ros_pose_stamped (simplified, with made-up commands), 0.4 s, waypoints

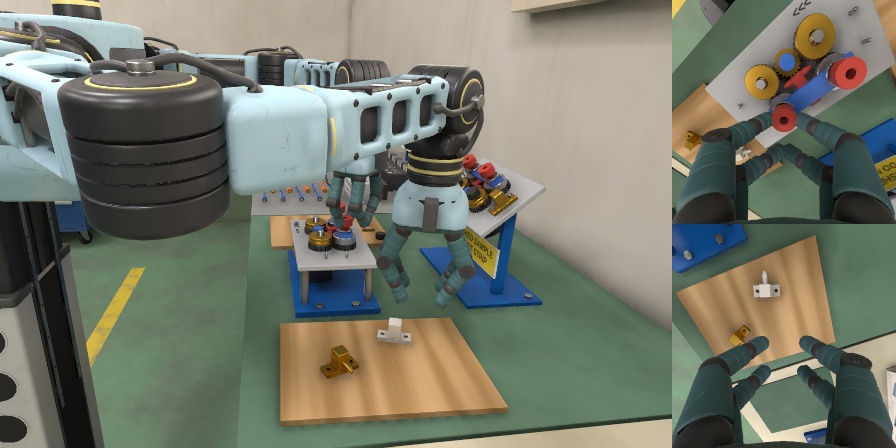R 496 -291 136, 1 1 -100, 94 -35 0, 31, tips 19 -23 131, 19 24 131, -19 23 131, -19 -23 131. L 461 -52 139, 0 0 -100, 63 78 0, 18, tips 18 17 130, 19 -17 130, -19 -5 126, -19 5 126. Base. Camera 308 -759 392, 16 93 -34, 99 -16 3
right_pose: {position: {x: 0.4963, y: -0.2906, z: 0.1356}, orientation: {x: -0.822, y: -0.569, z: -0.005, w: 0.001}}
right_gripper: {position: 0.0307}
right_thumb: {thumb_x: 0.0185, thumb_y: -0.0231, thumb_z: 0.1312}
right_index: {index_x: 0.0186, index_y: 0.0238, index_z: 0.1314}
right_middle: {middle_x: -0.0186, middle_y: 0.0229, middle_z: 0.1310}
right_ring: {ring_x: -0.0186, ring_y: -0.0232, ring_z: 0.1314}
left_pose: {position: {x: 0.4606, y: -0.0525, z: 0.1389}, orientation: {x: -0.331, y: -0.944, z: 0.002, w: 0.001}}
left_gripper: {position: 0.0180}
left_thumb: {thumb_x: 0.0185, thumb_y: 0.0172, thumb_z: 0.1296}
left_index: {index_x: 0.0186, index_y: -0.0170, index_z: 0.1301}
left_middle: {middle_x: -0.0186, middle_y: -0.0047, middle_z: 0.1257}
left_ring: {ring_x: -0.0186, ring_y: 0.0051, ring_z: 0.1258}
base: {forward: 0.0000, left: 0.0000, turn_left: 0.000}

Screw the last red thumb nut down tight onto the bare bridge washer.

right_pose: {position: {x: 0.4962, y: -0.2897, z: 0.1358}, orientation: {x: -0.822, y: -0.569, z: -0.004, w: 0.000}}
right_gripper: {position: 0.0305}
right_thumb: {thumb_x: 0.0184, thumb_y: -0.0238, thumb_z: 0.1313}
right_index: {index_x: 0.0186, index_y: 0.0242, index_z: 0.1321}
right_middle: {middle_x: -0.0186, middle_y: 0.0229, middle_z: 0.1309}
right_ring: {ring_x: -0.0186, ring_y: -0.0233, ring_z: 0.1313}
left_pose: {position: {x: 0.4438, y: -0.0582, z: 0.1391}, orientation: {x: -0.741, y: -0.672, z: 0.001, w: 0.003}}
left_gripper: {position: 0.0032}
left_thumb: {thumb_x: 0.0186, thumb_y: -0.0085, thumb_z: 0.1167}
left_index: {index_x: 0.0186, index_y: 0.0231, index_z: 0.1041}
left_middle: {middle_x: -0.0186, middle_y: 0.0198, middle_z: 0.1079}
left_ring: {ring_x: -0.0186, ring_y: -0.0197, ring_z: 0.1079}
base: {forward: -0.0002, left: 0.0000, turn_left: 0.000}
